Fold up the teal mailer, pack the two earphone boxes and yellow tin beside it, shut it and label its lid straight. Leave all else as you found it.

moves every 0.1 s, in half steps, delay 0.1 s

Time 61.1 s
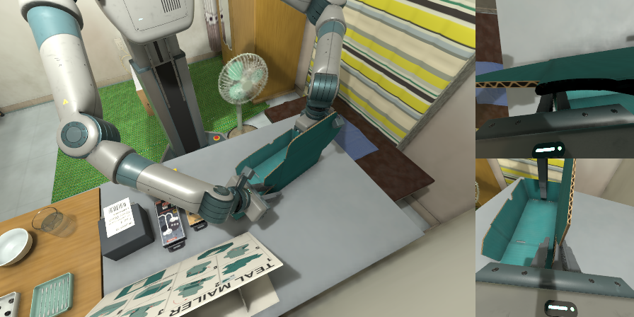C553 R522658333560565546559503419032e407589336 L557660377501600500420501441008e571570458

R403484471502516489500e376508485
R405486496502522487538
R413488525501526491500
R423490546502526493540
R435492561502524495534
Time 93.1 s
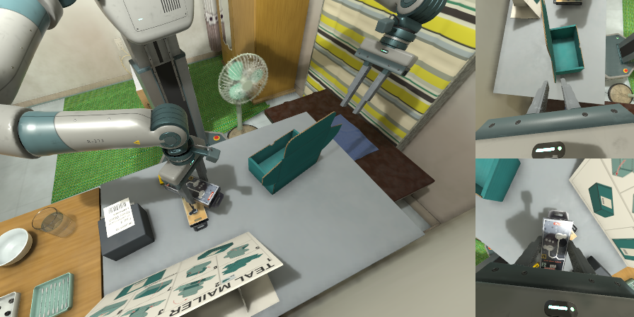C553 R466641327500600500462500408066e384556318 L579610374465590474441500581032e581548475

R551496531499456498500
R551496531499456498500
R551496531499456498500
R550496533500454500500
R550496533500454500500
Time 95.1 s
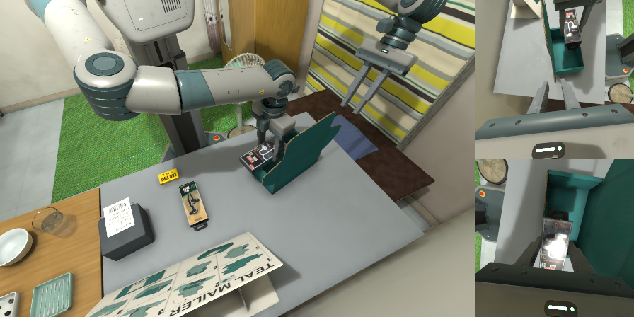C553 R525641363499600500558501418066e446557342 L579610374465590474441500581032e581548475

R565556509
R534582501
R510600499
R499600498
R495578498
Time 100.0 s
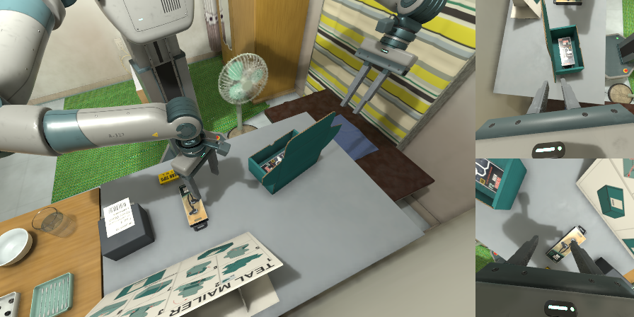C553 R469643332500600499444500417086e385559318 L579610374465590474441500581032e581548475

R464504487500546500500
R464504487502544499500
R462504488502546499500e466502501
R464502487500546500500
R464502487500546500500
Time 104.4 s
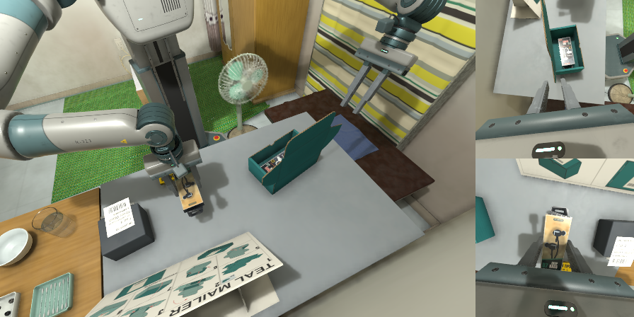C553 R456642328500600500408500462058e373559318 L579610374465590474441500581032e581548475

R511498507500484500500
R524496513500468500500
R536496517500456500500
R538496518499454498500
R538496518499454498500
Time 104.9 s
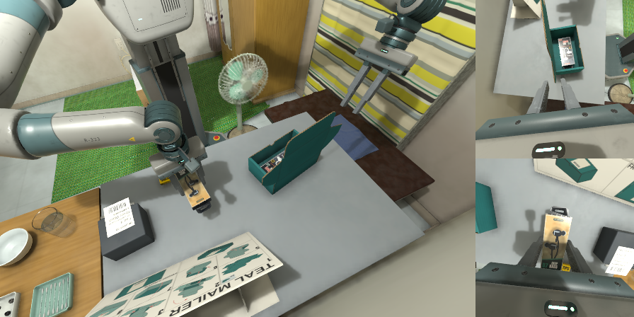C553 R461642330499600500418500443058e378559318 L579610374465590474441500581032e581548475

R536496517499454498500
R536496517500454500500
R536496517500454500500
R538496518500454500500
R538496518500454500500e547488500
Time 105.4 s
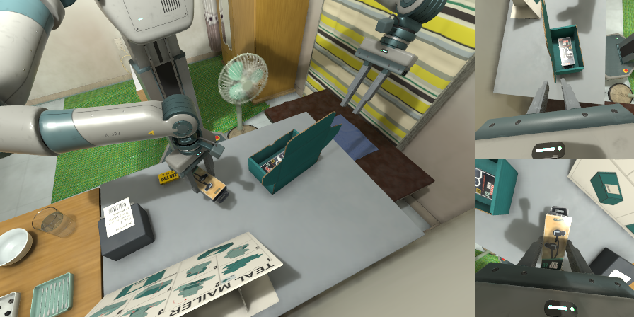C553 R470641334500600500442500418058e387559319 L579610374465590474441500581032e581548475

R538496516500456500500e547490502
R536496517499456498500e546492503
R536496519499454498500
R536496517499454498500
R538496516500454500500
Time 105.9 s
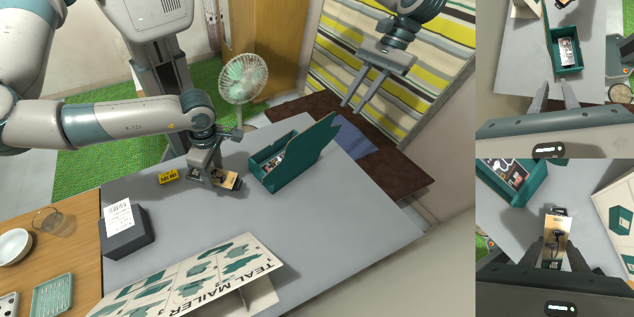C553 R477641337500600500470500405058e394557319 L579610374465590474441500581032e581548475

R538496516500454500500
R536496519500454500500
R536496517500454500500
R536496519500454500500
R536496517499454498500
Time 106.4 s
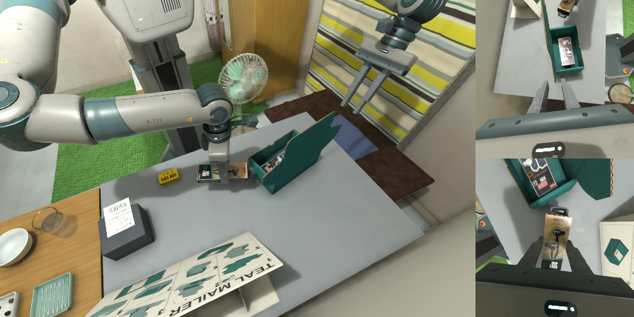C553 R486641341500600500508500400058e405556321 L579610374465590474441500581032e581548475

R536496517499454498500
R536496517499454498500
R536496517500456500500e549488512
R536496517500456500500e547490513
R540496518500456500500
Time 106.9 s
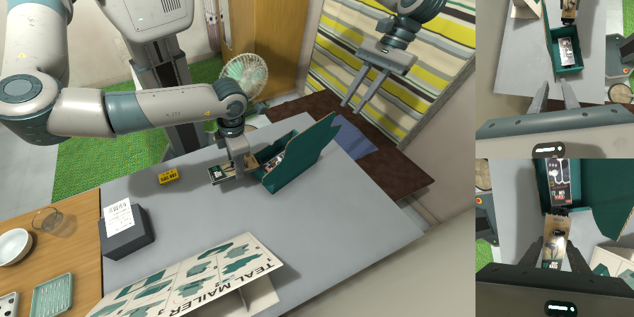C553 R495640345500600500540500409058e414555323 L579610374465590474441500581032e581548475

R545498524500458500500
R567498538499472498500
R587500554499486498500
R604500565
R612502570e616508569
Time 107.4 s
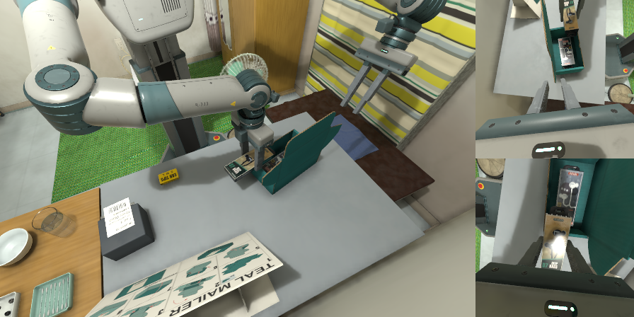C553 R510640354500600500557500418058e430556331 L579610374465590474441500581032e581548475

R613502568
R609506561
R587526535
R565550509
R535578492
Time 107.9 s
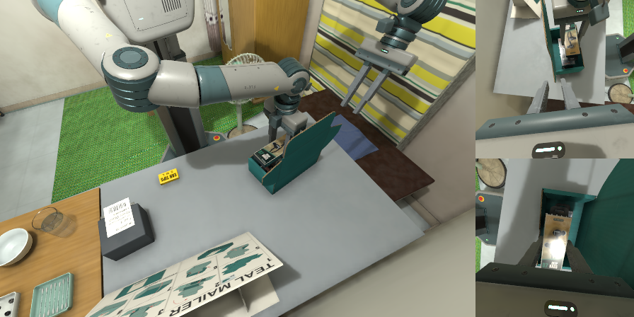C553 R530643365499600500557501418058e448557344 L579610374465590474441500581032e581548475

R514592493
R501576496
R497548499499500498510
R496520499
hold
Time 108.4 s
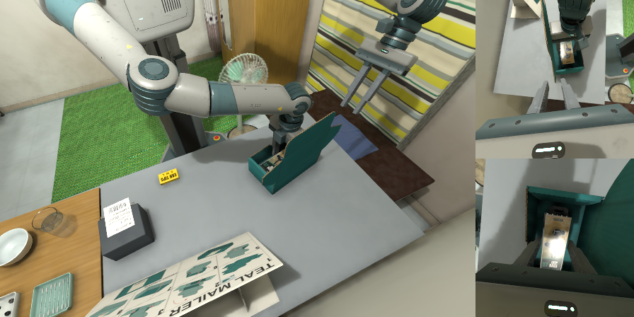C553 R534659364500600500557500418068e452567352 L579610374465590474441500581032e581548475

hold
hold
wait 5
R496452499e504468488
R491410499
R469386496
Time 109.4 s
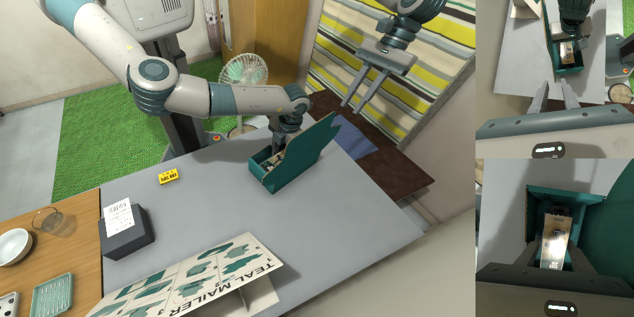C553 R534656364500600500557500418068e452563350 L579610374465590474441500581032e581548475

R440400492
R410434473
R393462451
R385484435e401486429
R383494427e396490435
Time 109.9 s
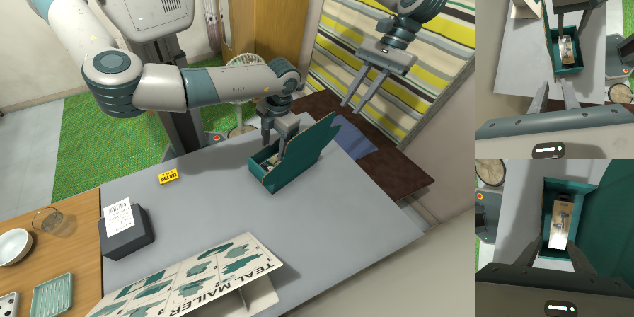C553 R519639358501600500557499418068e435555334 L579610374465590474441500581032e581548475

R383498427e392488441
R382498432
R378500454501502502500
R372504480501506502503
R369508506501508502500
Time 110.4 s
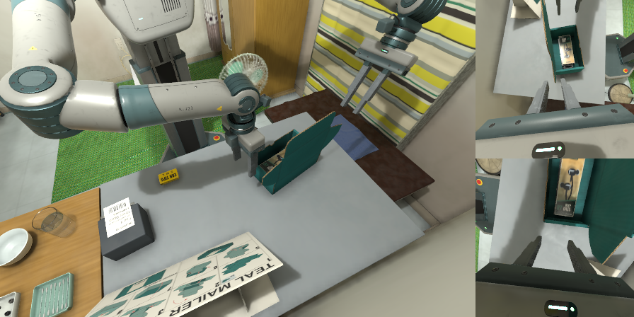C553 R495639344501600500557500418068e411554322 L579610374465590474441500581032e581548475

R366510518501510502500
R365510527501512502500e391504481
R364510529501512502500e391502486
R366510529500512500500
R366512529501512502503
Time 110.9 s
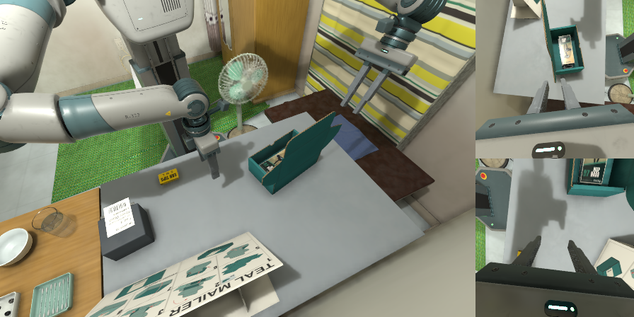C553 R469641347500600500551500414071e391554318 L579610374465590474441500581032e581548475

R366512529501512502500
R364512529501512502500
R364510529501512502500
R372510529502512499500
R412506521
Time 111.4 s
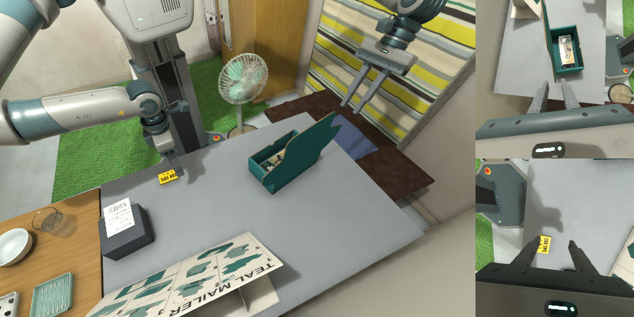C553 R437644353500600499542499409074e360556319 L579610374465590474441500581032e581548475

R453504510
R487500505501500502500
hold
hold
R498532501500500500495
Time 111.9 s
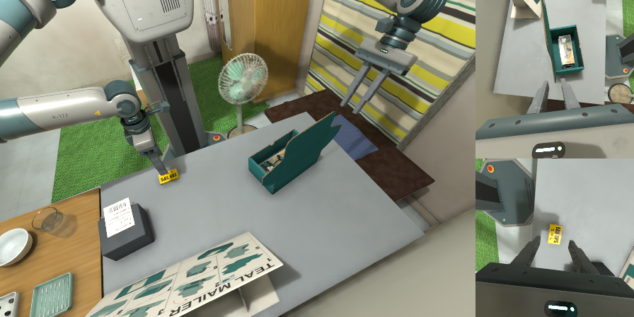C553 R429645355500600500540500408074e354556320 L579610374465590474441500581032e581548474

R496564499500500500489e510528505
R493590498
R495592498
R496576499
R496554501498500501500
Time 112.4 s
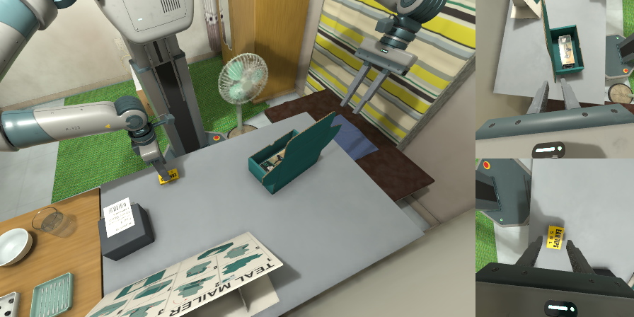C553 R428660354500600501540501408063e356564322 L579610374465590474441500581032e581548474

R497528503
R499512503
hold
R498500501500500500477
R498498501
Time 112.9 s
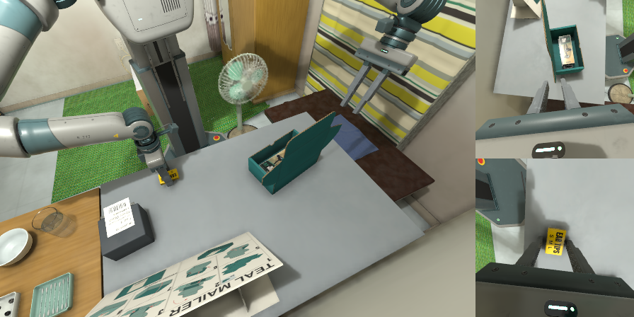C553 R428665355499600500540500408058e356566323 L579610374465590474441500581032e581548475

hold
hold
R498494501499500498494
R498474501
R499450503
R499426504
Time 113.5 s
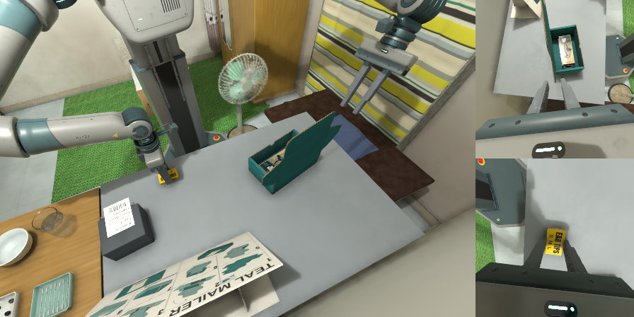C553 R428663354500600499540500408044e355564322 L579610374465590474441500581032e581548475

R500412511
R500404513e504450486
R499406515
R498434511501500502500
R498466507
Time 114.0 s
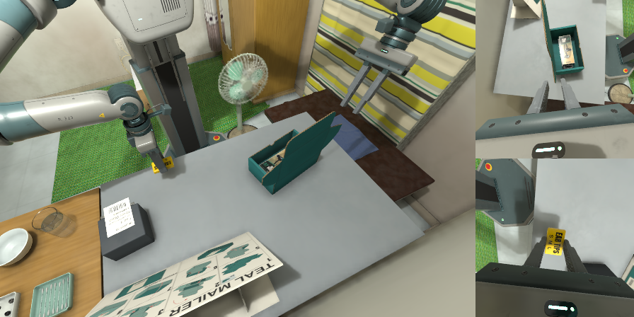C553 R428644356500600499540499408044e355555320 L579610374465590474441500581032e581548474

hold
hold
hold
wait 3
R501500502
hold
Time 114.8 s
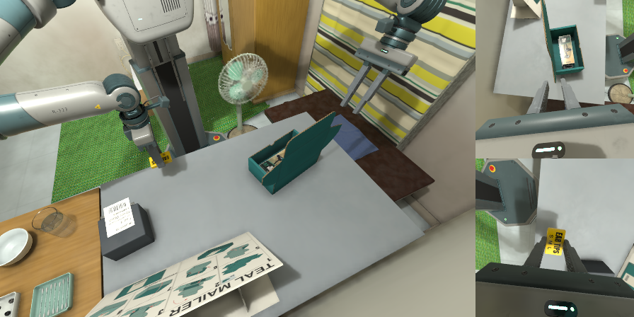C553 R428642357499600500540500408044e355554320 L579610374465590474441500581032e581548474

hold
hold
R541496496500496500500
R585496489500494500500
R621494482500490500500
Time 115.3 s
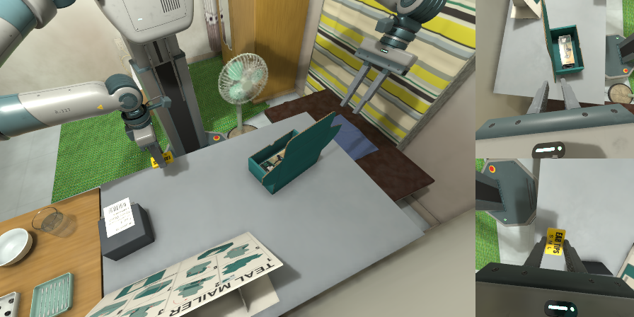C553 R434642356499600500541500409044e361555319 L579610374465590474441500581032e581548475

R631494481500490500500
R631494481499490498500
R629494482499490498500e623496499
R627494482499490498500
R629492482499488498500
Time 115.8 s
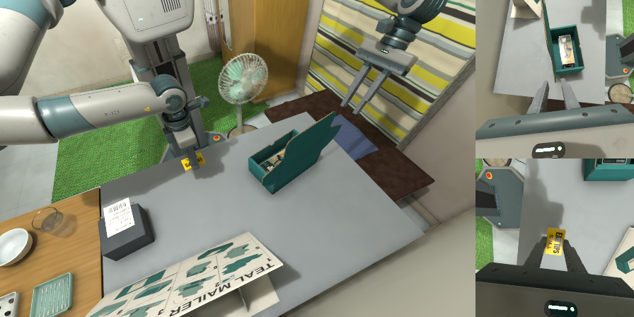C553 R460641353499600500547501412044e382556317 L579610374465590474441500581032e581548475

R629494482499488498500
R629494482499488498500
R627494482499490498500
R628494484497490497500
R623496501497492497500
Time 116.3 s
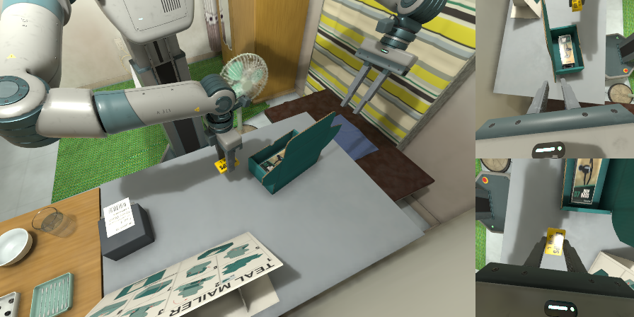C553 R491640349499600501555501417044e412555323 L579610374465590474441500581032e581548475

R621498523e614502546
R614500546e615506555
R613500560499498498500e613506562
R611500567e610510569
R608502564e610508576
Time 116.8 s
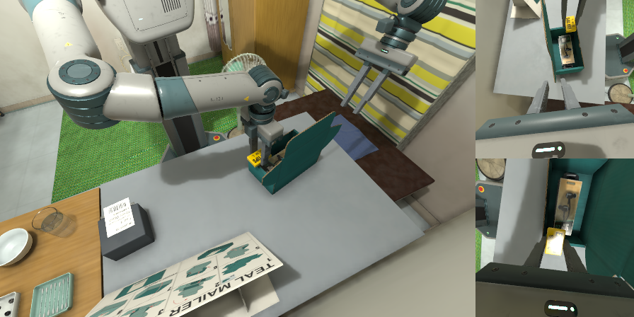C553 R514641356499600500557501418044e432556332 L579610374465590474441500581032e581548475

R602512547
R590526525
R562554508
R532574499
R509568497
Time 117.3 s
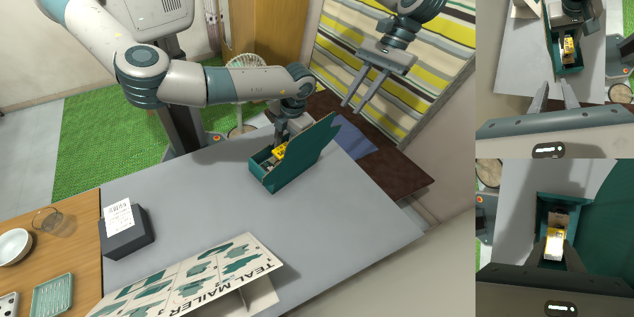C553 R534649364499600500557501418044e452561350 L579610374465590474441500581032e581548475

R499544496499500498510
R497518499499500498509
hold
hold
hold
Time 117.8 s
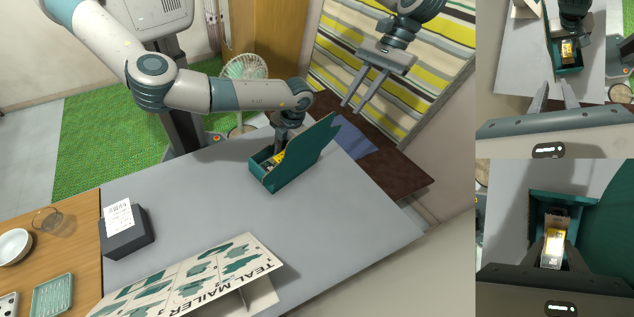C553 R534655364499600500558500418053e453565351 L579610374465590474441500581032e581548475

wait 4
R496498499
hold
hold
R496496501
hold
hold
R494458500
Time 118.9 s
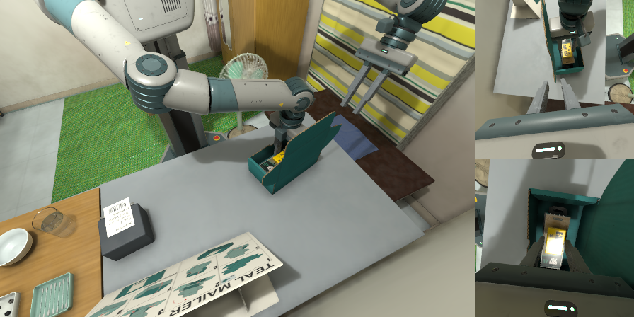C553 R534654364499600500557500418053e452565351 L579610374465590474441500581032e581548475

R485420499500500500480
R456402496e466444446
R425416491501500497489e436450427
R403434477507500489500
R398442464514500480500
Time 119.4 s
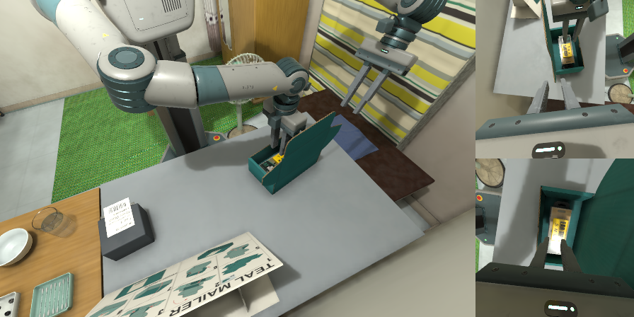C553 R524639362502600500558499418031e442555338 L579610374464590474441500581032e581548475

R402444452522500473500
R405446447525500468500
R407446446526500465500
R410448445528500465500
R425452438528500465500
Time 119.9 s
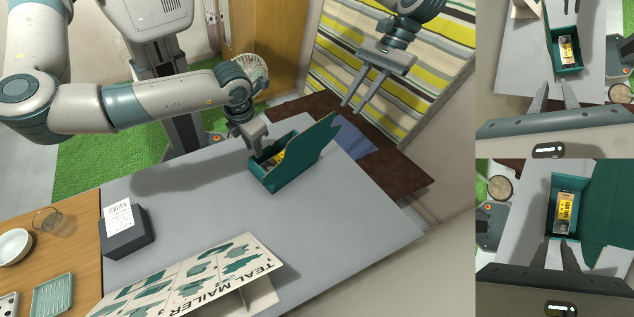C553 R506628352522596515557499418031e413555323 L579610374465590474441500581032e581548475

R447460428525500463500e362518483 L496500501
R482470413525500463500 L492512496500502500500
R511480400525500463500 L487522494
R531486391525500463500 L487520494
R534490392523500464500 L492512496500502500500
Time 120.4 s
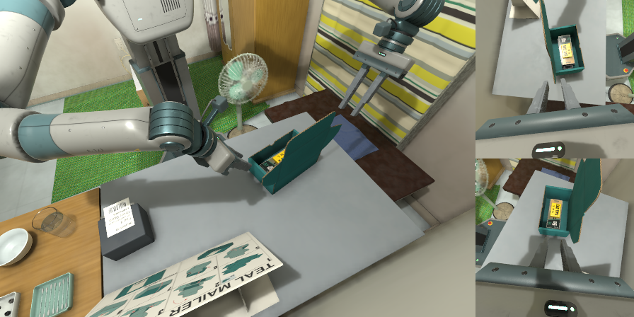C553 R501621332548581534558501418031e384562319 L578613373464590474442500581032e580549474

R524494424517502475500
R510496462508502487500
hold
hold
L499496503
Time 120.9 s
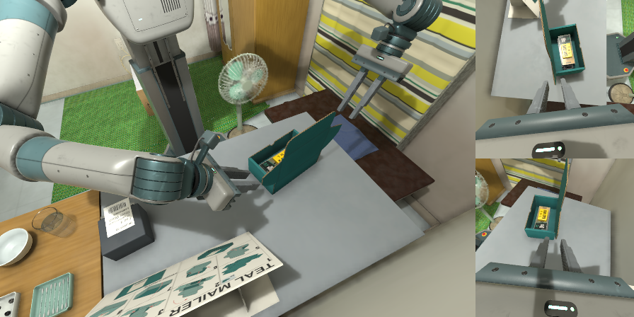C553 R505620322557572540557501418031e385567321 L577614373464590475442500582032e580550473

hold
hold
R501498502
R501498502 L496496501
hold
hold
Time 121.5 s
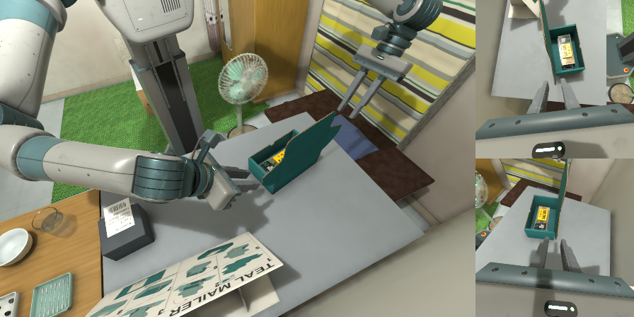C553 R505621322557572540557500418031e385567321 L577614373464590475442500582032e580549473

hold
R519520510503498501500 L489524493502498499500
R538542518 L478550485504498501500
R554560527505496502500 L469574477505496502500
R556560525503496503500e578526521 L470578477506496504500e483534457
R542548521 L477560483
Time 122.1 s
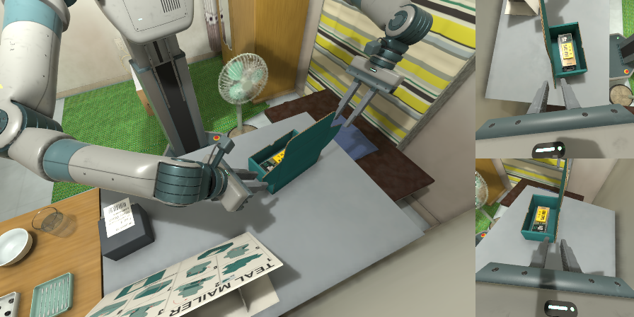C553 R513629325555572543559503419031e395571324 L574624370463590476441497581032e578554469

R525528517 L481538490
R508512510
L492504501
hold
R498500501500500500470 L498498501500500500468
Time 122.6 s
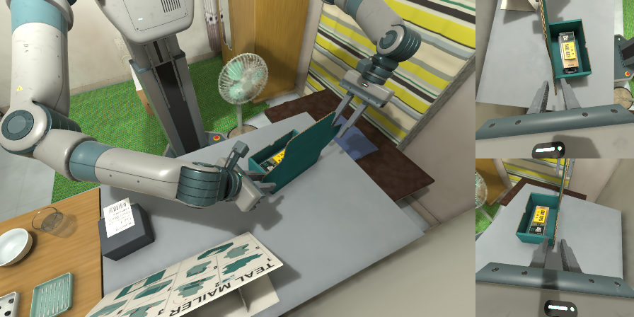C553 R516633327554572543559504419031e399573325 L571629368463590477441496580032e578556467

hold
R498498501
hold
R498498501500504500500 L496498501499498498500
R495498504500516500500 L493498505499484498500
R491498512498532501500 L491498510499470498500
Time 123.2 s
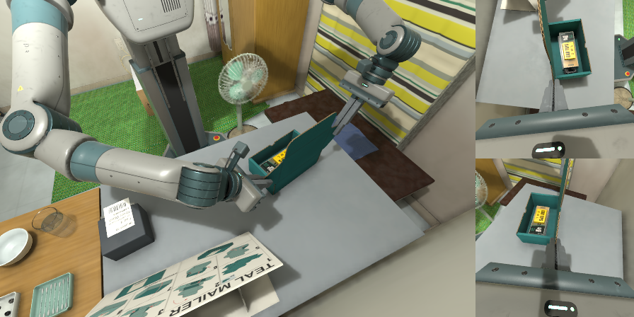C553 R516633327554572543558504419002e398573325 L572629368463590477440496580002e578556468

R489498517498542501500 L488498513499458498500
R488498519498546501500 L486496514499454498500
R490498520498546501500e456486490 L485498512499454498500
R492500520498546501500e468486492 L485498512499454498500
R493500522498546501500 L484498510499454498500
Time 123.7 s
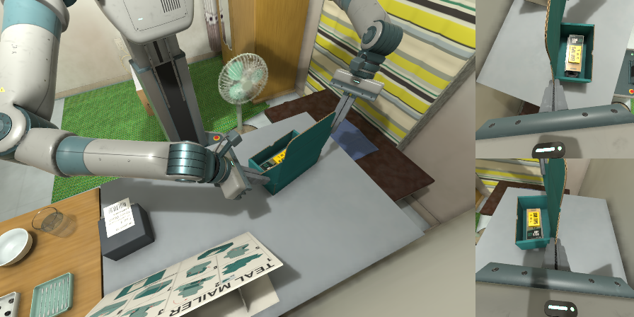C553 R515633330565573523531502405002e386571322 L569629371473590466419498558002e580556479

R495500521501546502500 L484496510499452498500
R495500521501546502500 L484496508500452500500
R497500522501546502500 L483498506500454500500e503494514
R499500520498546501500 L482498504499454498500
R500500519498546501500 L482498504499454498500
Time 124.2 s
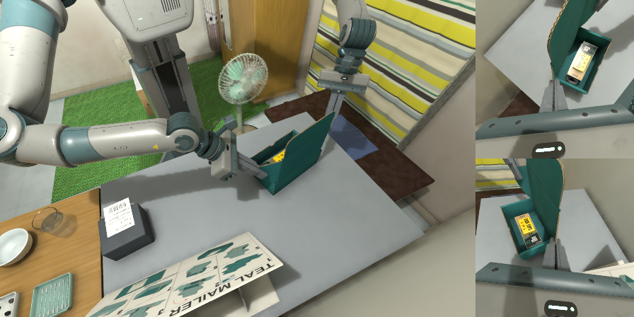C553 R514633335568573498496501400002e383577325 L566629372488590459404499526002e581555484

R502500518500546500500 L482498504499454498500
R504500518500546500500 L482498504500454500500
R504500518500546500500e549548531 L482498502499454498500
R506500517500546500500 L481498500499454498500
R506500517500546500500 L482498498497454499500
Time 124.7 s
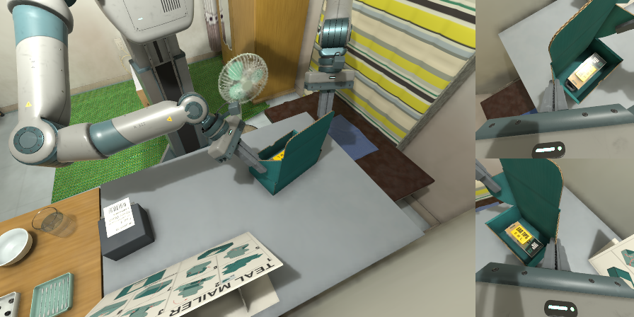C553 R515633338565573477465501406002e389587331 L563629373502590457400500495002e580556484

R506500517500546500500 L482498498497454499500
R506502517497544497500 L482500498495454498500
R507504519494544494500 L479502501492456496500e488526472
R505506520488542489500 L478504504485458493500e487532481
R503510520484540485500 L477508506479462488500e485540488
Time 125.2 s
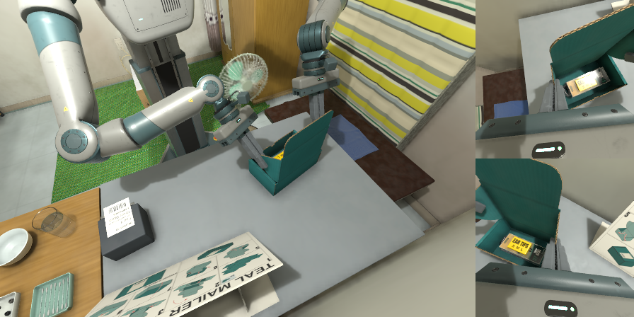C553 R516633342553570452433500426002e404599343 L559629372520588458409501458002e578562479

R499514520478532480500 L477512508473468484500
R496518518472524476500 L477514512468476482500
R493522517470516475500e497544546 L479518514465484479500
R491524516467510473500e489540540 L481522517462490477500
R490526514463504473500e483536536 L483524517462494475500
